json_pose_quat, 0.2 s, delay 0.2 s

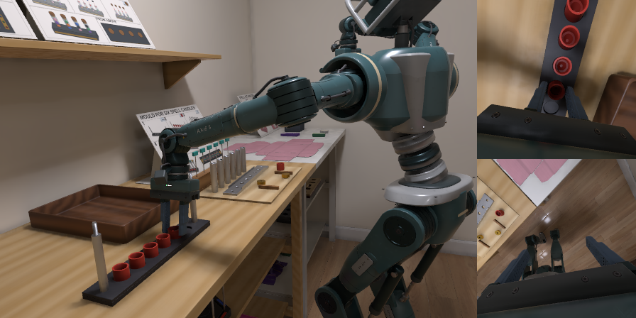R 361 -208 343, 0 0 -100, 0 -100 0, 110. L 196 683 34, -9 16 -98, 87 49 0, 36. Base. Camera -528 1016 377, 78 -58 -23, -60 -80 -5
{"right": {"position": [0.361, -0.208, 0.343], "rotation": [0.000, -1.000, 0.000, 0.000], "gripper": 0.110}, "left": {"position": [0.196, 0.683, 0.034], "rotation": [0.078, -0.504, -0.859, -0.048], "gripper": 0.036}, "base": [0.000, 0.000, 0.000]}

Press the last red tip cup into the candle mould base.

{"left": {"position": [0.200, 0.673, 0.071], "rotation": [0.076, -0.505, -0.859, -0.042], "gripper": 0.047}}
